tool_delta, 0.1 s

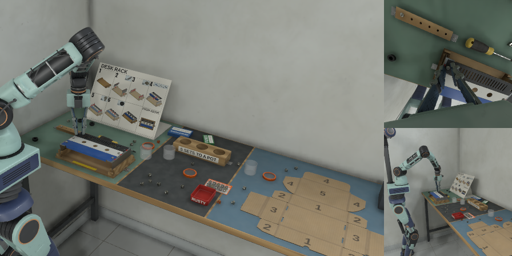R -422 871 1612, 0 100 0, 98 0 21, 17. Base. Camera 962, 4 45 89, 100 -9 0

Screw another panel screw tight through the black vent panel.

R500498502501500476500 B500500500
